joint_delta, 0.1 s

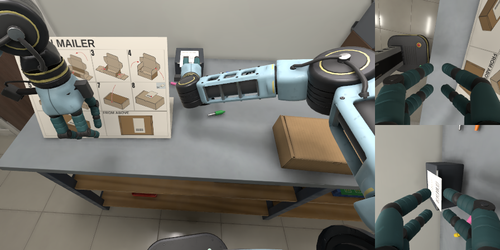R joints 92 20 -115 87 -164 69 109, 683 -93 98, 93 -14 -34, -34 5 -94, 17, tips 19 -17 131, 19 16 131, -19 16 131, -19 -16 131. L joints 113 55 -97 118 -70 96 63, 387 186 176, -7 0 -100, 100 0 -7, 11, tips 19 14 131, 19 -13 131, -19 -14 131, -19 13 131. Torso joints 633. Base. Head -7 53. Camera 128 -8 504, 59 -8 -80, -13 -99 0

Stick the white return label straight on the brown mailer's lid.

R473448489381501433501494t500503500i500497500m500496499r500503500 L500501500500501500500501t500500500i500500500m500500500r500500500 B500500500 E499500
